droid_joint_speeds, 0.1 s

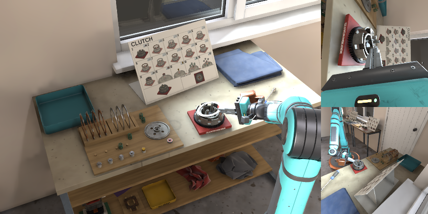R joints 53 -4 134 88 66 -37, 537 -293 87, 90 32 -30, 28 10 95, 0. Camera -161 671 1103, 57 -50 -65, -68 -74 -2

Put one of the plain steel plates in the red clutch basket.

[-0.01, 0.04, 0.04, 0.04, -0.01, -0.09, 1.00]
